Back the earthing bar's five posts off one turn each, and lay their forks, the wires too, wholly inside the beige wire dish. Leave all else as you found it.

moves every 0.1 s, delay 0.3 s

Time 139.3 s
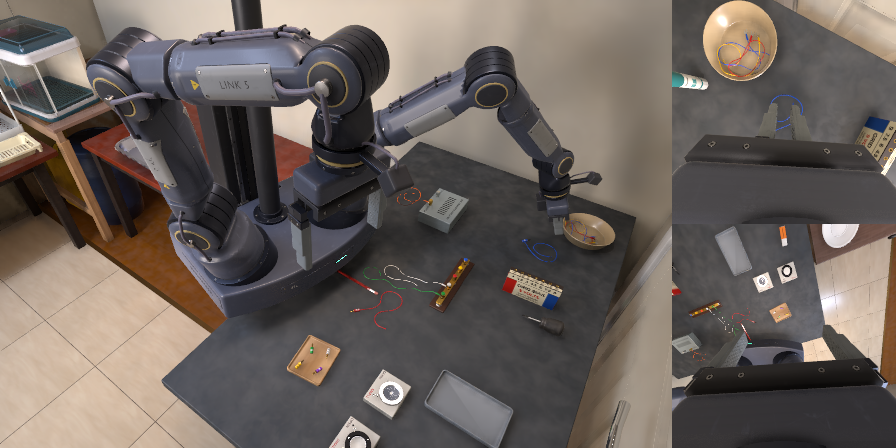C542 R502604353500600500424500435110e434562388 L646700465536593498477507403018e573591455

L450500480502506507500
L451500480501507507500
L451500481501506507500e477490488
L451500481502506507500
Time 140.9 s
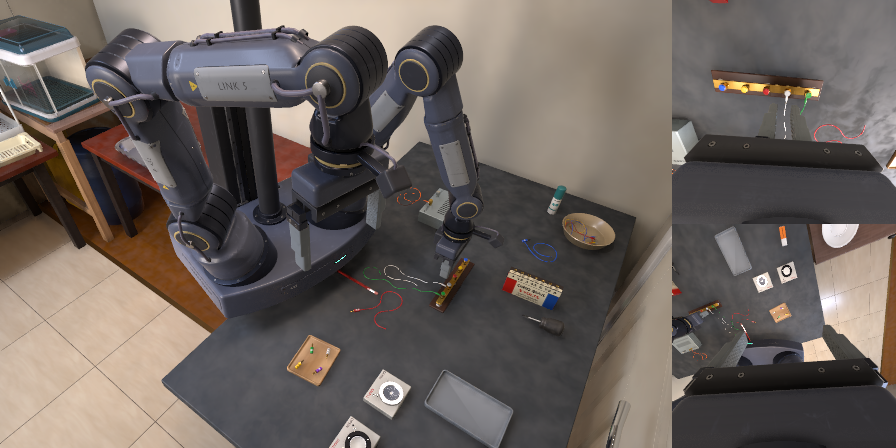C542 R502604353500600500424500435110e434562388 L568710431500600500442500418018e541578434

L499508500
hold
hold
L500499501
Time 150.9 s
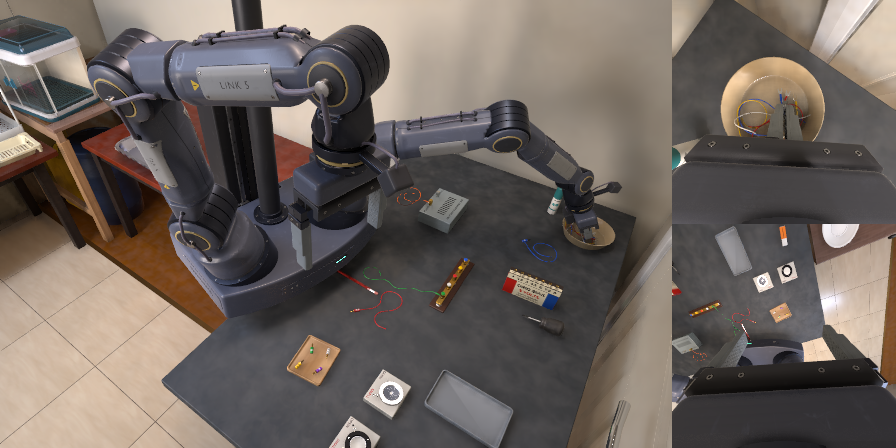C542 R502604353500600500424500435110e434563388 L682718479550586502493506400002e591621462

L499498500500500500516
hold
hold
L499499500
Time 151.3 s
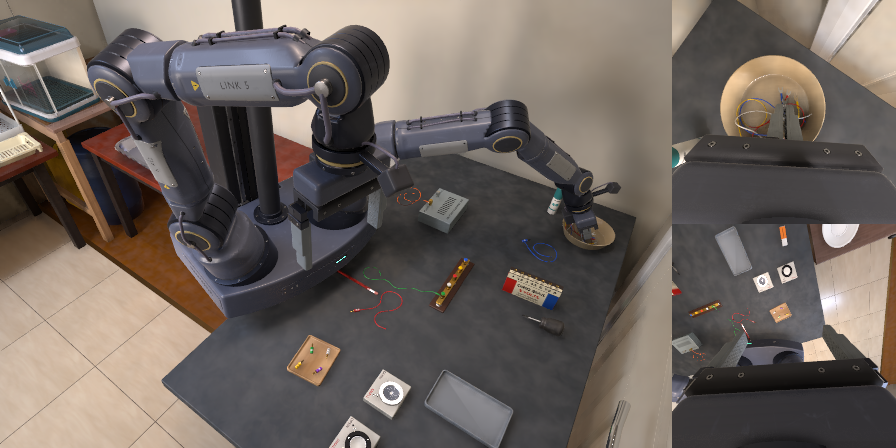C542 R502604353500600500424500435110e434563388 L681718479550586501493506400002e591621462

hold
hold
L499495500
L498476500
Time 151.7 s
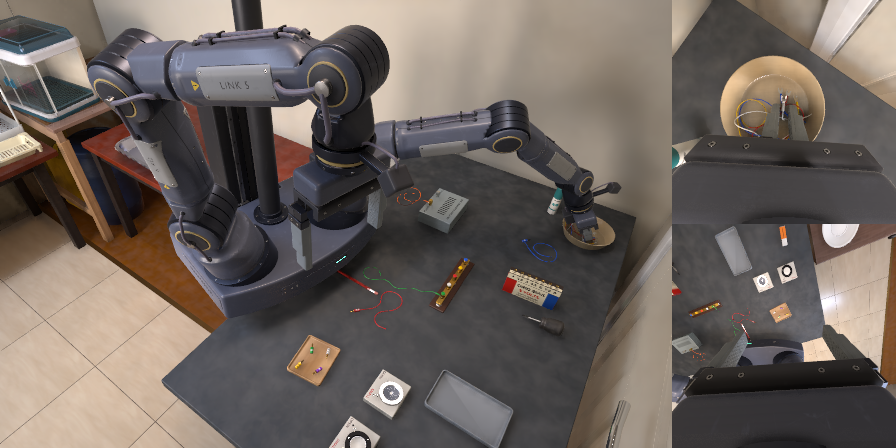C542 R502604353500600500424500435110e434563388 L681718479550587501493506400018e591621462

L496457499
L488457495500501501500
L478467490501503503500
L466482486501504505500
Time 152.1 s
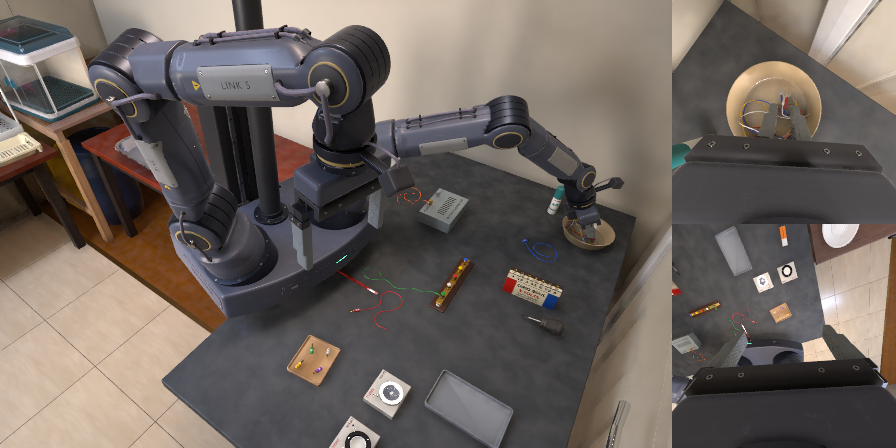C542 R502604353500600500424500435110e434563388 L681712479550586501493506400018e590618461

L456492481501505506500e480471486
L451498478502506506500
L449499477502506506500
L449500478502506507500
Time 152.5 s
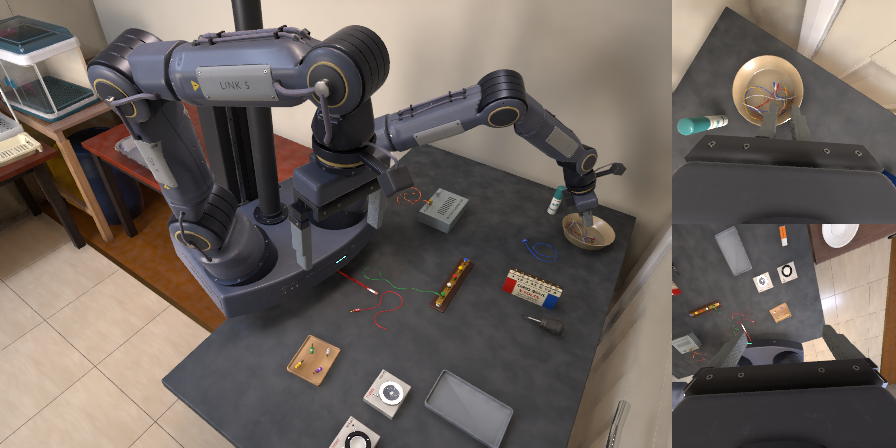C542 R502604353500600500424500435110e434563388 L670700474546589500488506401018e583603459

L449500478502506507500
L448500477501506507500
L447500477501507506500
L448500478502507506500
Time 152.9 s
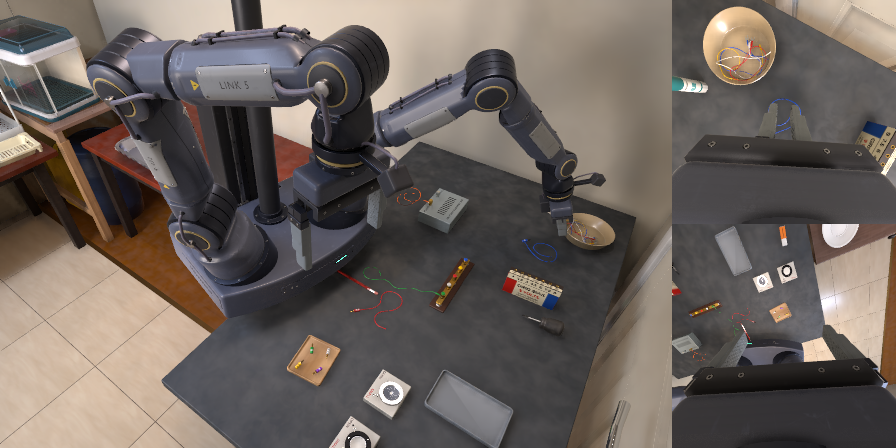C542 R502604353500600500424500435110e434562388 L649700463537593499478507403018e573592453

L450500478502506507500e476488483
L449501477502506507500
L450500478502506507500
L448500478501506507500
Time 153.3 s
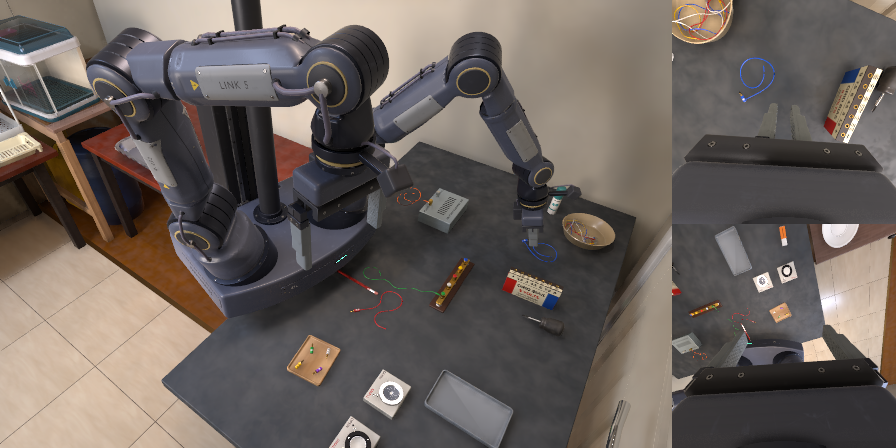C542 R502604353500600500424500435110e434562388 L626700453528596497467507406018e563583450

L449500478501506506500
L448500477502506506500
L450500478502506507500
L449500478501506507500e472495487
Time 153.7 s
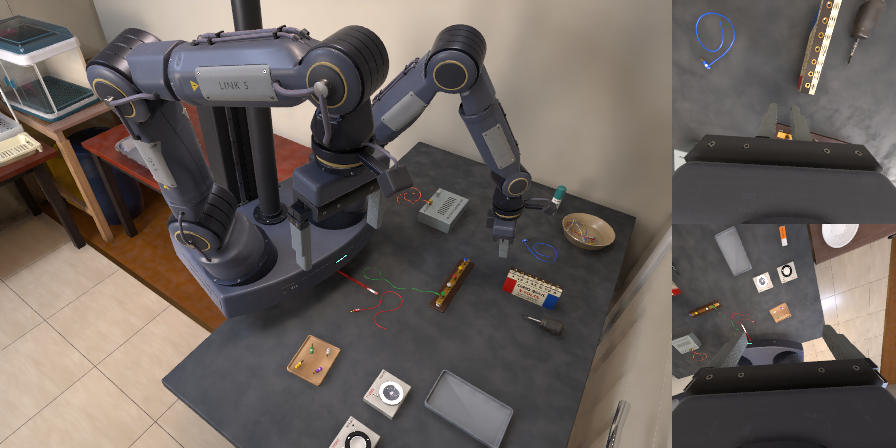C542 R502604353500600500424500435110e434562388 L604701443518598497458505409018e552578444

L449500479501506507500
L451501480502506507500
L454505480502506506500
L465515485501505504500
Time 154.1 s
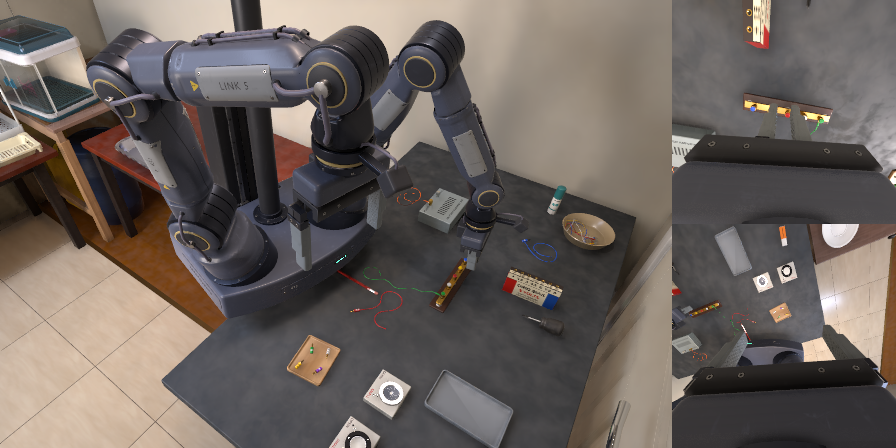C542 R502604353500600500424500435110e434563388 L582701433509600498450503414018e540574439

L476525490500503503500
L489530496
L497529499
L499521501
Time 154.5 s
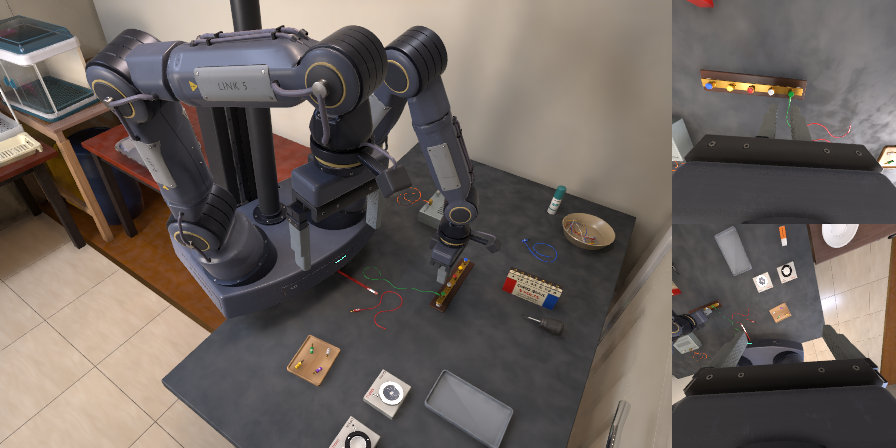C542 R502604353500600500424500435110e434563388 L565705425501600501443501418018e531575433

L499513501
L499506501
hold
hold
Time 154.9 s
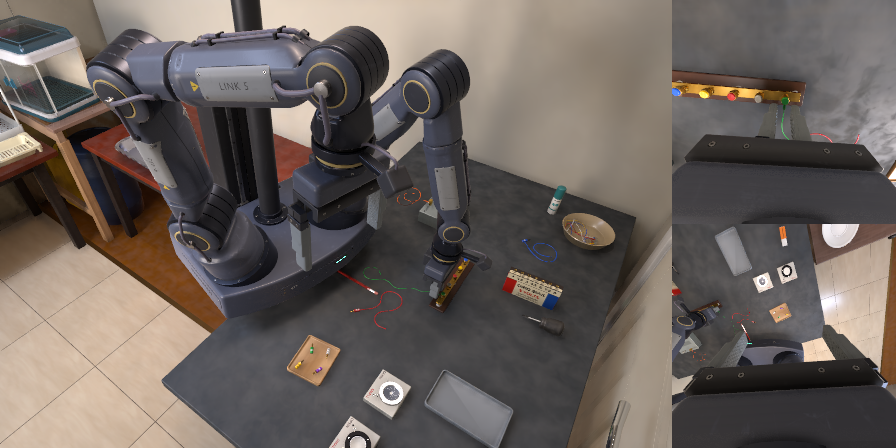C542 R502604353500600500424500435110e434563388 L563717424500600500443501418018e541582428

hold
hold
L500499501
L501500501
L501500501
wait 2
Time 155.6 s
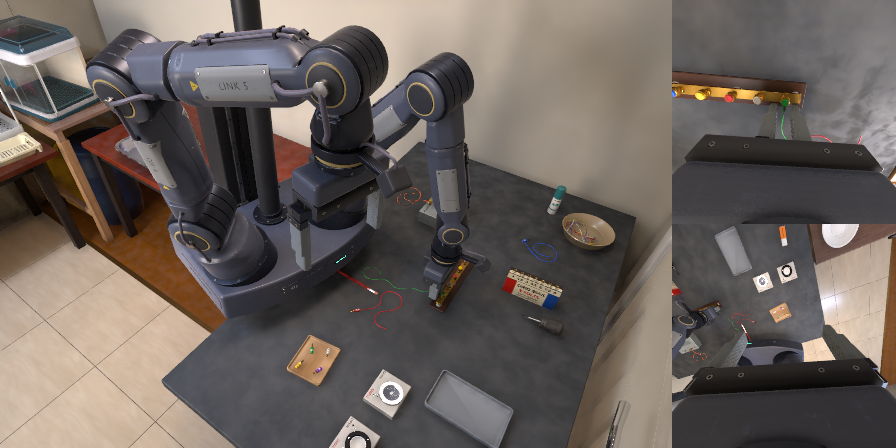C542 R502604353500600500424500435110e434563388 L563718424500600500443500418018e543583428

L500499501500500500482
hold
hold
hold
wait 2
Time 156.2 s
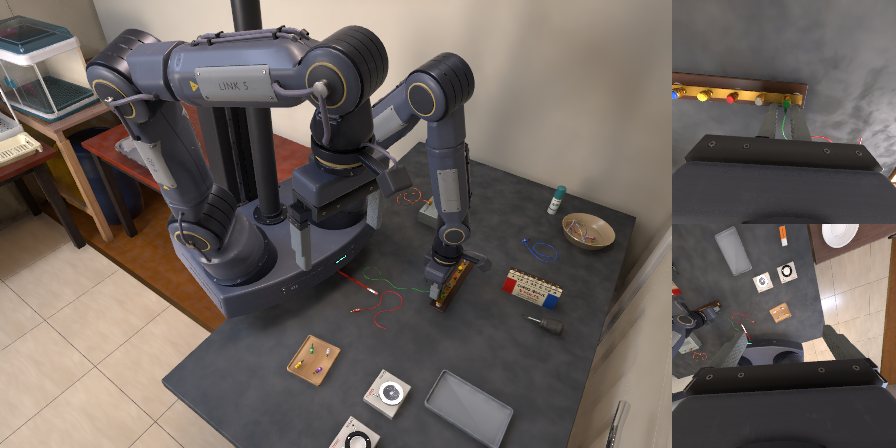C542 R502604353500600500424500435110e434563388 L563718424500600500443500418018e543583428

L498500503
L495500506500500500500
L492497508
L491490507
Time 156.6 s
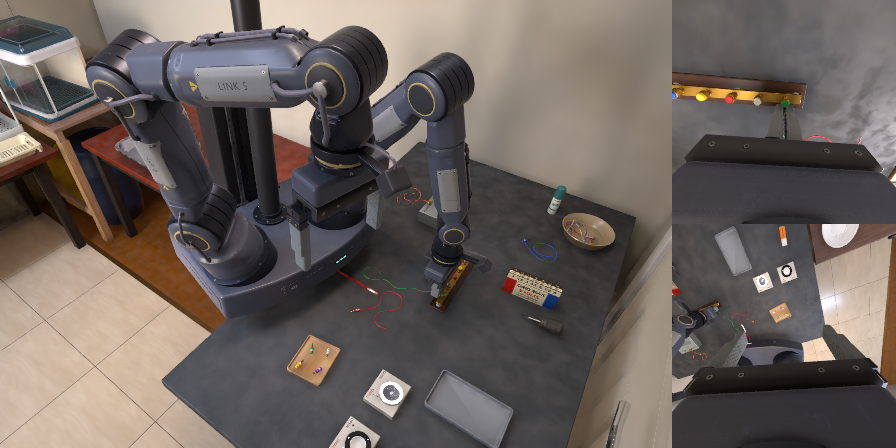C542 R502604353500600500424500435110e434563388 L563718424500600500442500418002e543583428

L491479506
L494466504
L495456504e454473518
L496451503e450474523
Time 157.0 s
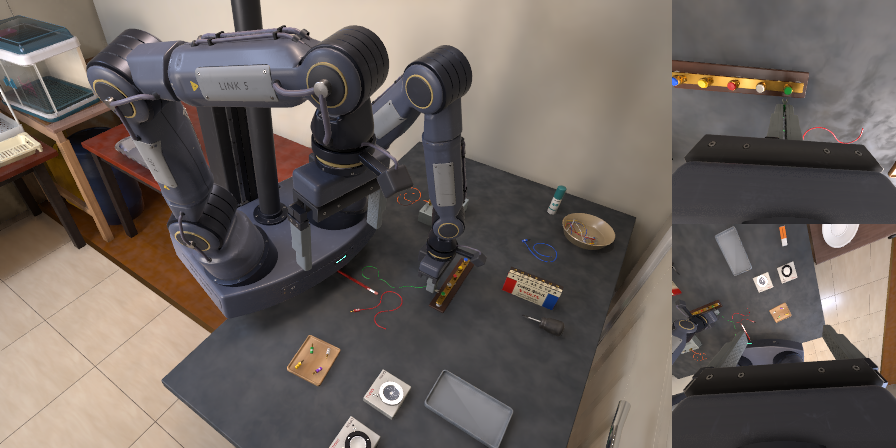C542 R502604353500600500424500435110e434563388 L560715427500600500442500418002e542581430

L497448502e453477529
L498446502e456480535
L498447503e462485536
L498447503e467489536
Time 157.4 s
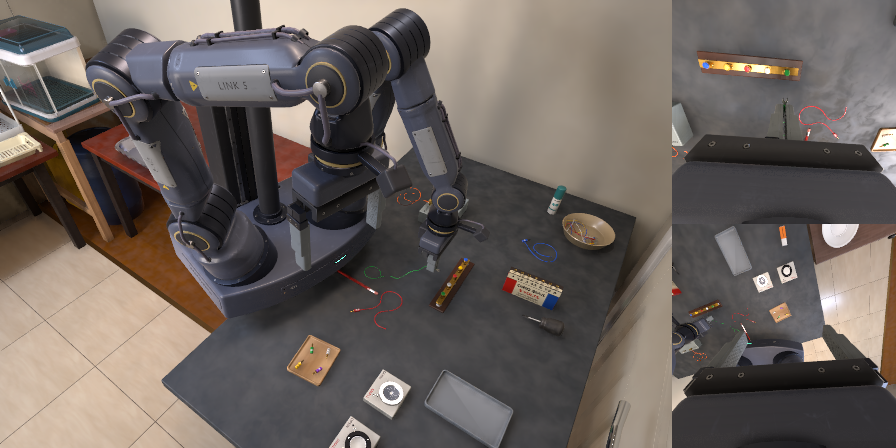C542 R502604353500600500424500435110e434562388 L558695428500600500442500418002e524570439

L501449503e474492533
L505455505e482495526
L511461507e490497518
L518466509500499499500
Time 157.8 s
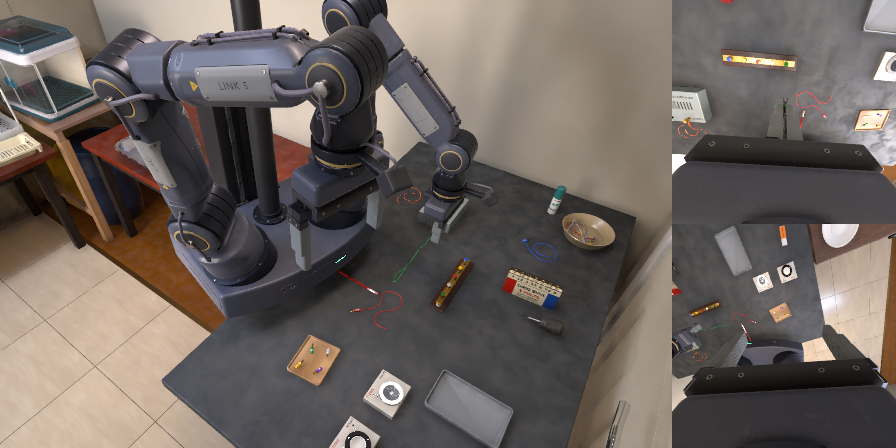C542 R502604353500600500424500435110e434562388 L557672429500600499442500418002e507562455

L524473511500497497500
L530479513499495495500
L537485515499494494500
L543491517499494494500
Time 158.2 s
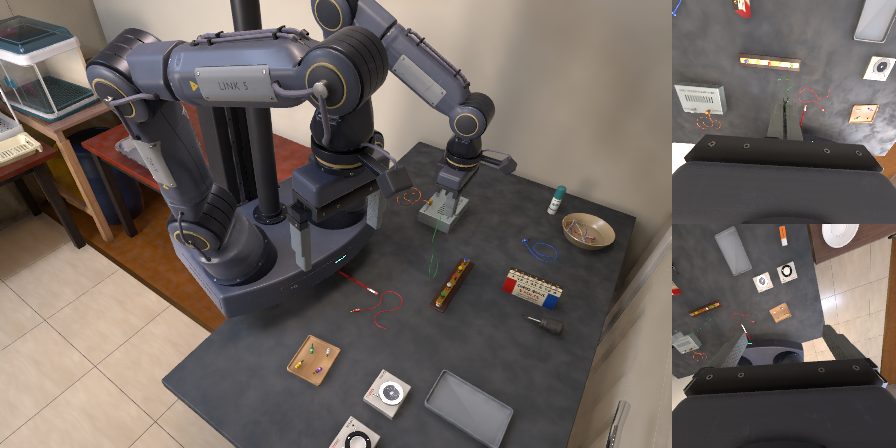C542 R502604353500600500424500435110e434562388 L563656432501600499444500417002e502561465

L546496519499494494500
L549498520498494493500
L551499520498494493500
L551500520499494493500
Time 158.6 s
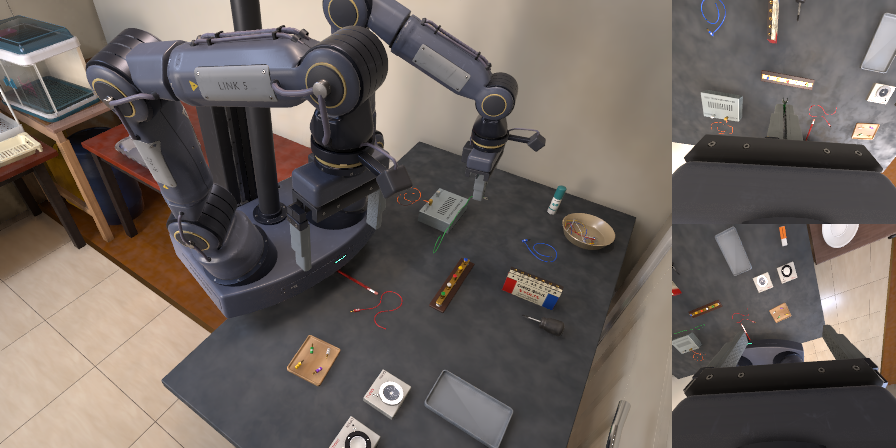C542 R502604353500600500424500435110e434562388 L580651438509600498451503413002e507560465

L551500520499494493500
L550500520498495493500
L551500520498494493500
L550499519498494493500
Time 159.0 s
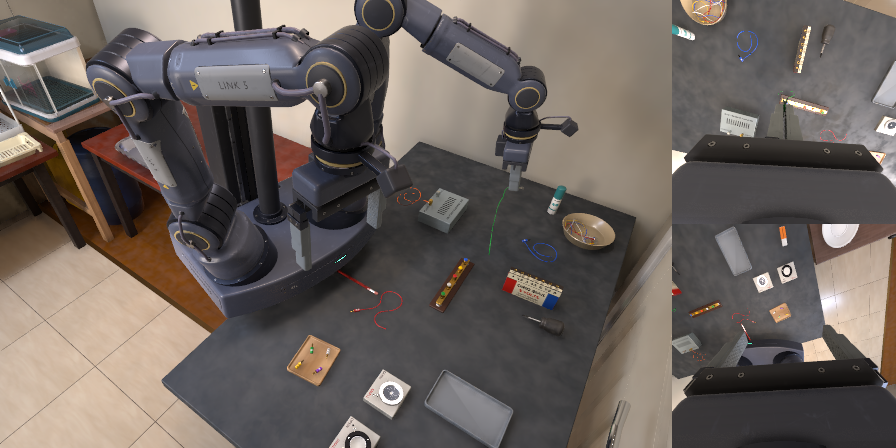C542 R502604353500600500424500435110e434562388 L605651448519598498461506408002e524561465

L550499519498494493500e531512487
L550499520499494493500
L549500519499494493500
L551500519498494493500
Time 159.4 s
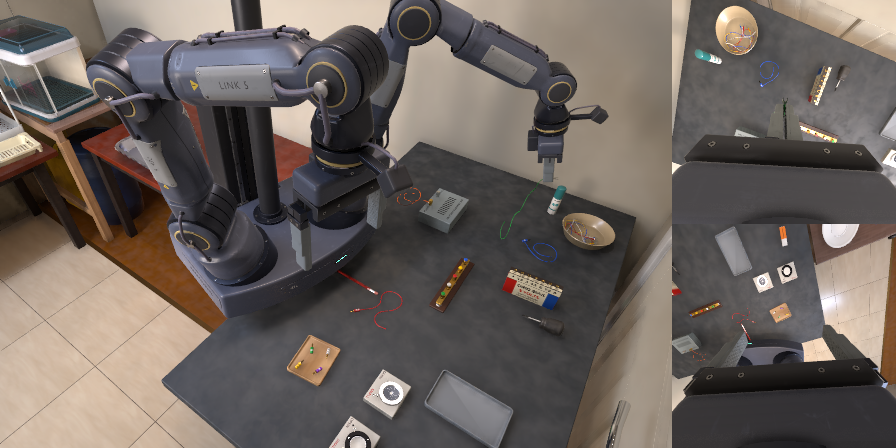C542 R502604353500600500424500435110e434562388 L628651457529596497470507405002e538565462

L551500519498495493500
L549499519498495494500
L547499518498494494500
L546499517498494494500
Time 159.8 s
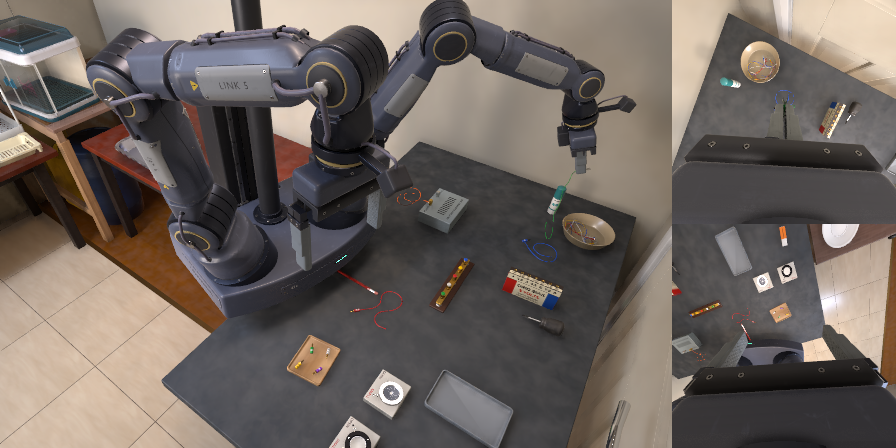C542 R502604353500600500424500435110e434562388 L647651465537593499478507403002e550571459

L541500515499495494500e530526499
L533500512499496495500e524523500
L527499510499497496500e520520503
L522499508499498496500
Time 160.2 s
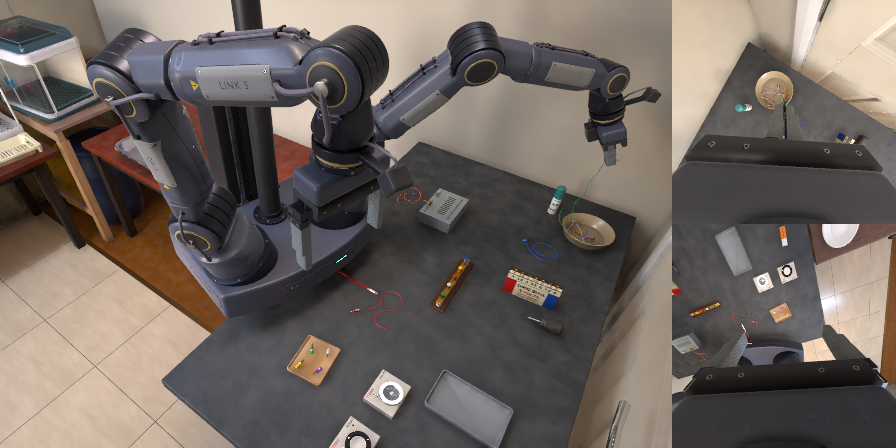C542 R502604353500600500424500435110e434562388 L668651474544590500487507401002e565581459

L515499505499499497500
L509499503500499498500
L504499502500499499500
hold
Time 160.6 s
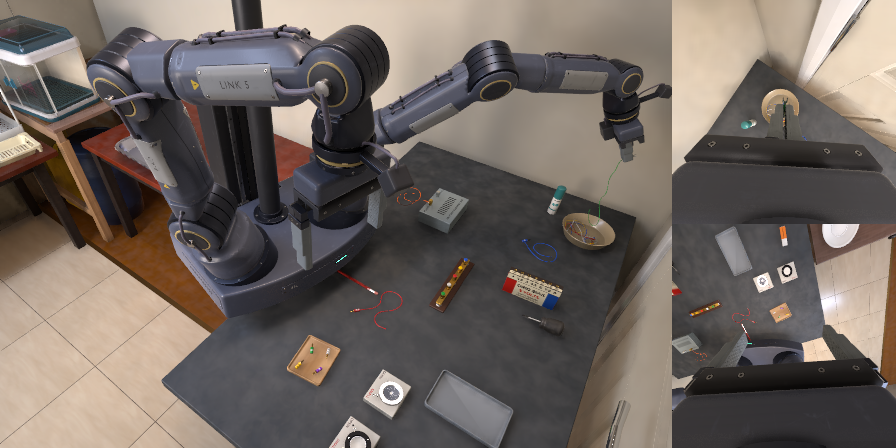C542 R502604353500600500424500435110e434562388 L680651478549587501492506401002e574590461

hold
hold
L499498500
hold
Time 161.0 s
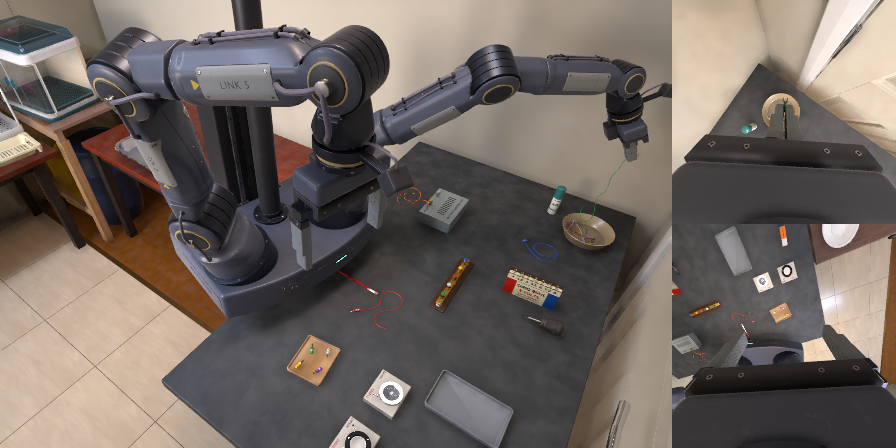C542 R502604353500600500424500435110e434562388 L682652479550587501493506400002e576592462

hold
hold
hold
hold
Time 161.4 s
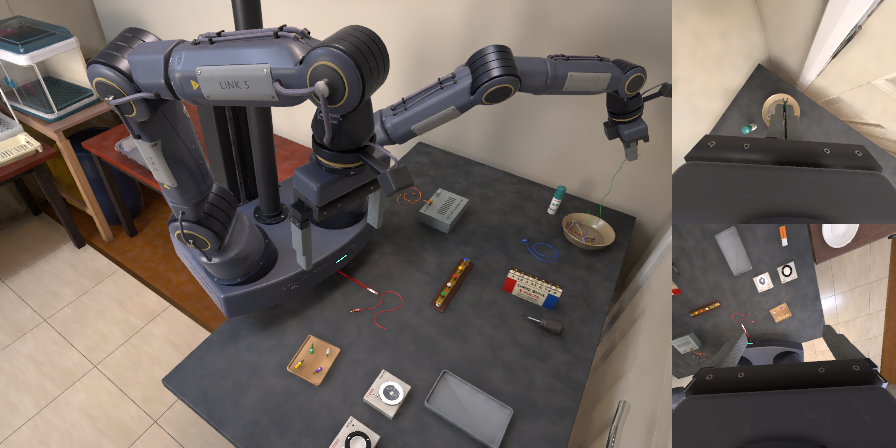C542 R502604353500600500424500435110e434562388 L682651479550587501493506400002e576592462

hold
hold
hold
hold
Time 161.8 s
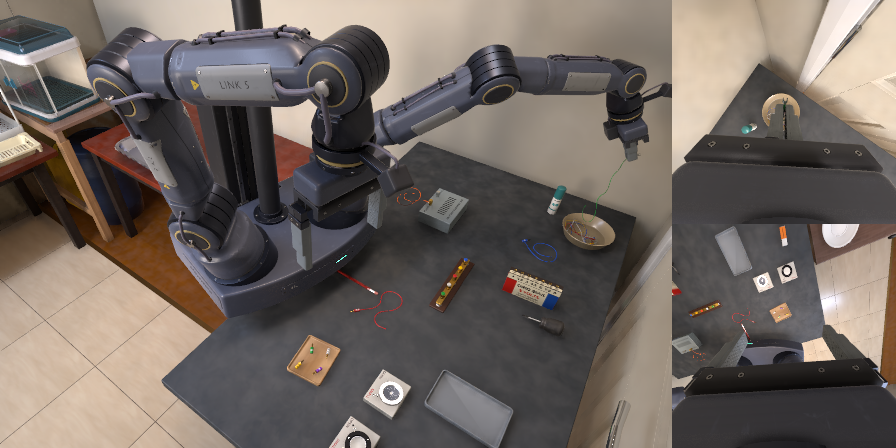C542 R502604353500600500424500435110e434562388 L682651479550587501493506400002e576592462

hold
hold
hold
hold
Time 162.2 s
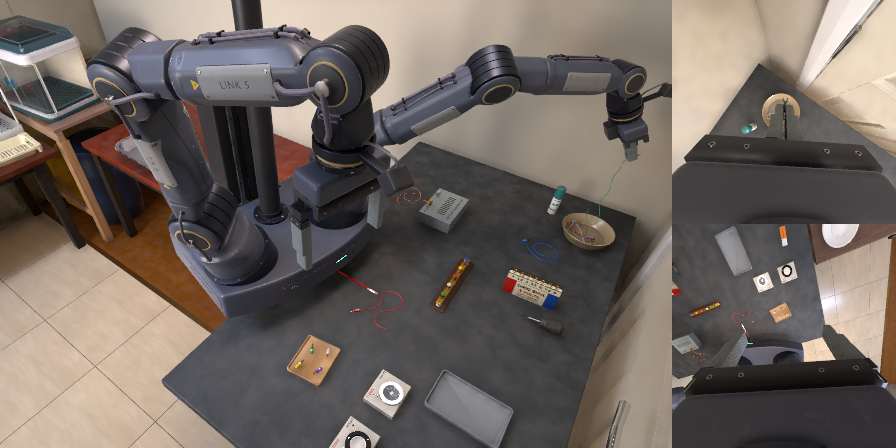C542 R502604353500600500424500435110e434562388 L682651479550587501493506400002e576592462

hold
L504515500
L510531500
L516538500
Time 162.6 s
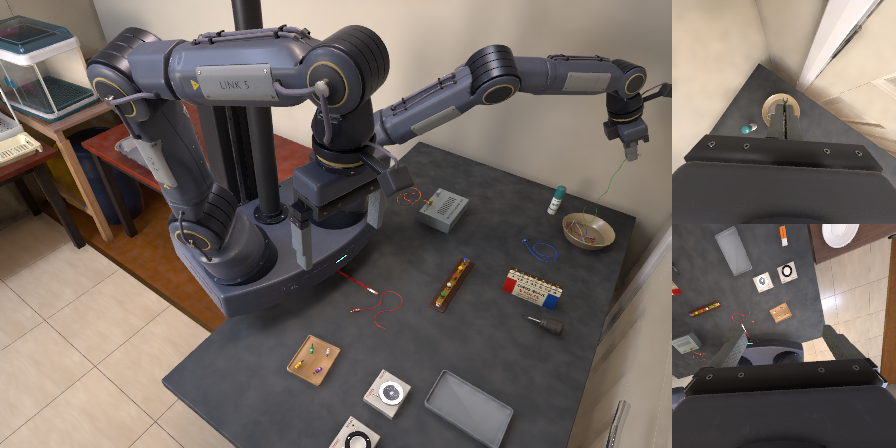C542 R502604353500600500424500435110e434562388 L682651479550587501493506400002e576592462

L518535502
L516536507
L512536511
L506536514
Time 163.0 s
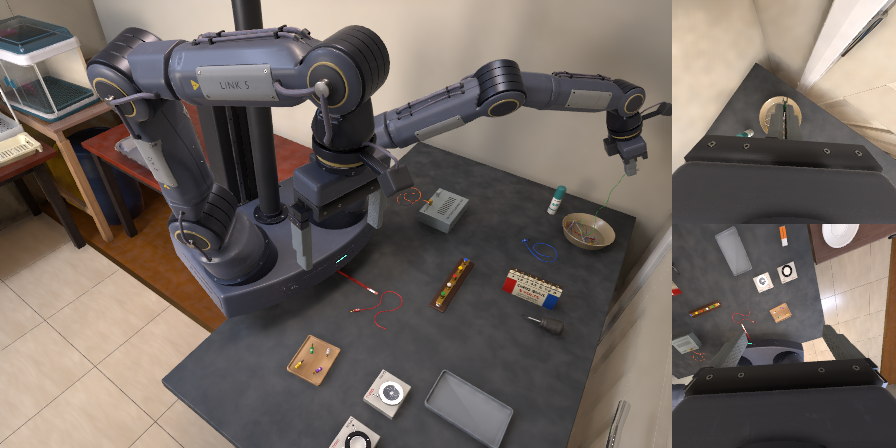C542 R502604353500600500424500435110e434562388 L689667479549587502493506400002e584603463

L500536513
L491537509e503510498
L484536504
L480536499
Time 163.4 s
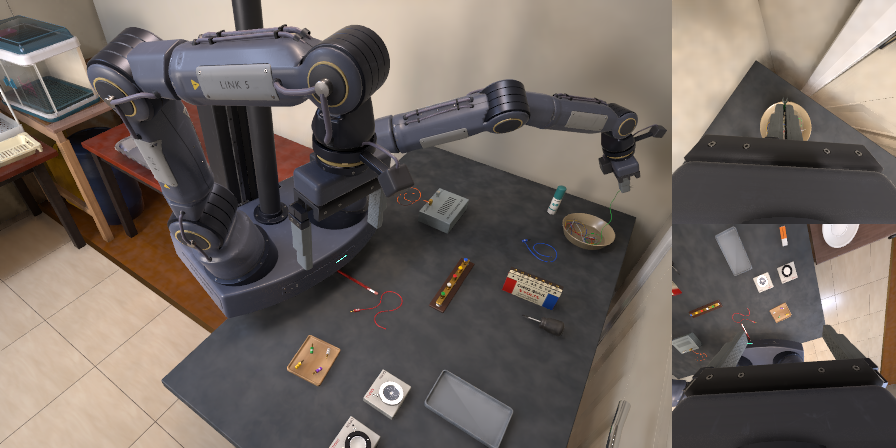C542 R502604353500600500424500435110e434562388 L693681484550587501493506400002e588611466

L480535496
L484537494
L491538492
L497534493
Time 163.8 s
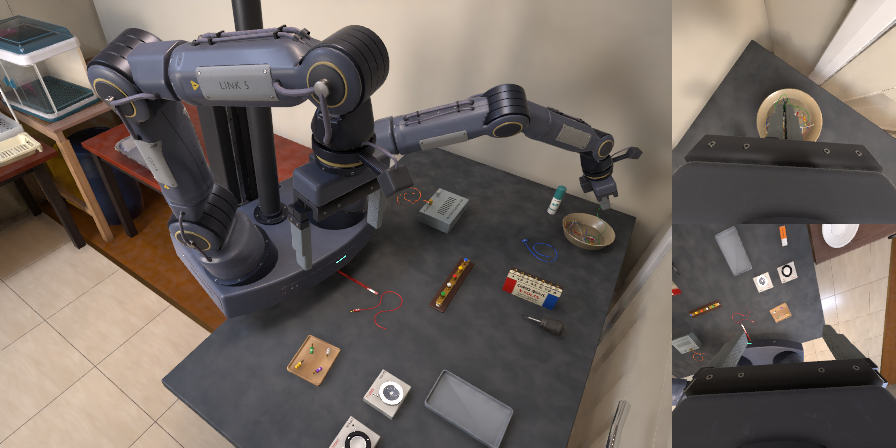C542 R502604353500600500424500435110e434563388 L686698485550587501493506400002e589613465

L500528495
L500518496
L499510498
L499504500
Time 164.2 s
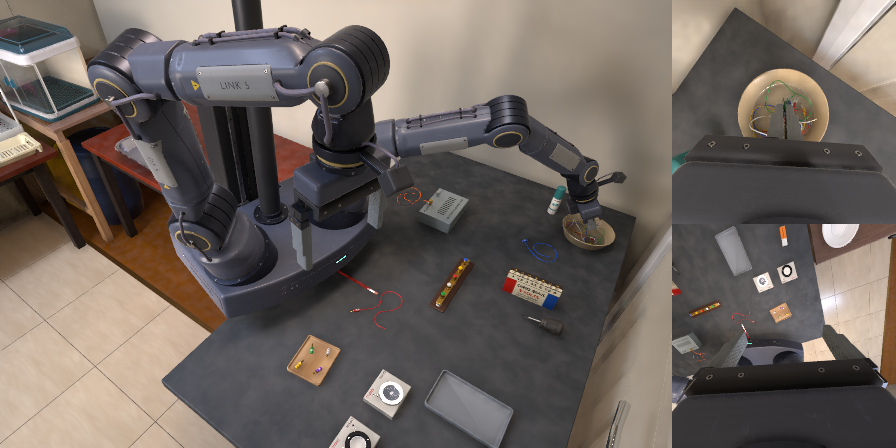C542 R502604353500600500424500435110e434563388 L684714482550587502493506400002e591619464

hold
hold
hold
hold
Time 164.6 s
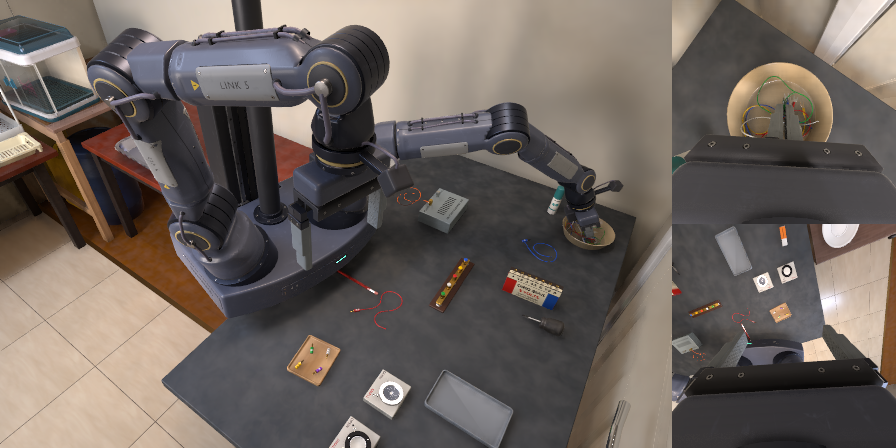C542 R502604353500600500424500435110e434563388 L684719481550587502493506400002e592623464

hold
L498498499
hold
hold
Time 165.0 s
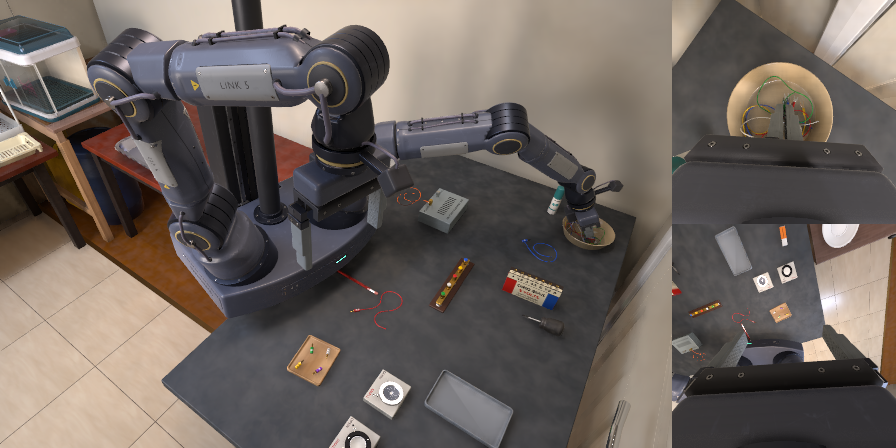C542 R502604353500600500424500435110e434563388 L684719481550587501493506400002e592623464

hold
hold
hold
hold
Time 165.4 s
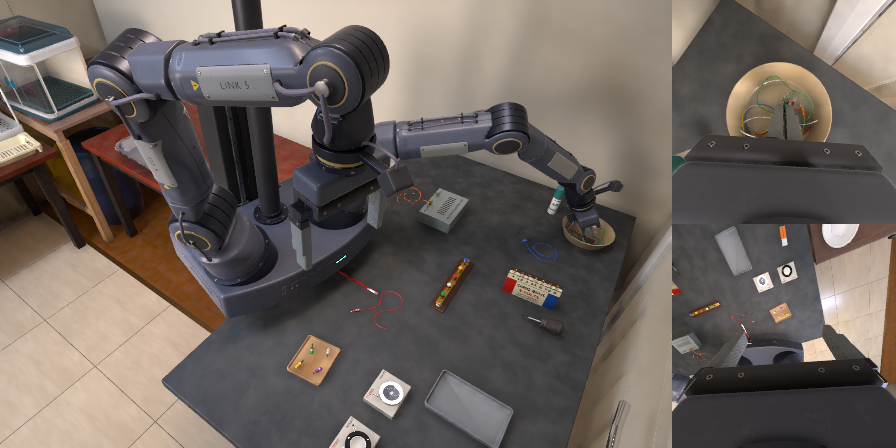C542 R502604353500600500424500435110e434563388 L684718481550587501493506400002e592623463

hold
L499498500500500500516
hold
hold
hold
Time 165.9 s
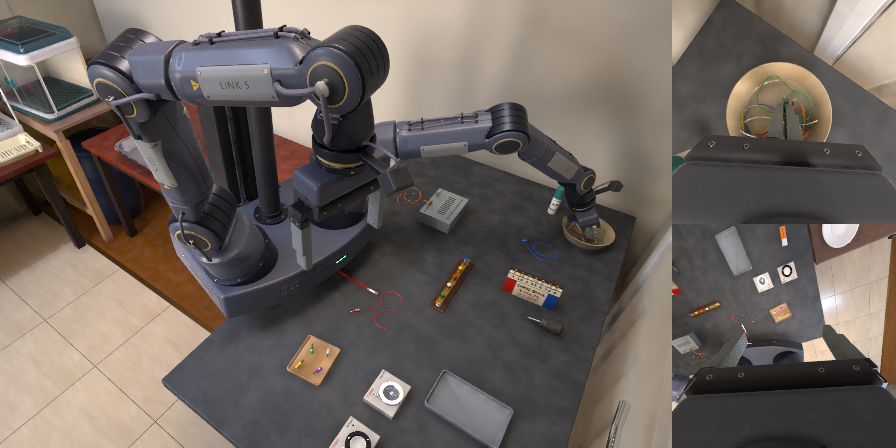C542 R502604353500600500424500435110e434563388 L684718481550587501493506400002e592623463

hold
hold
L498488500
L498470500
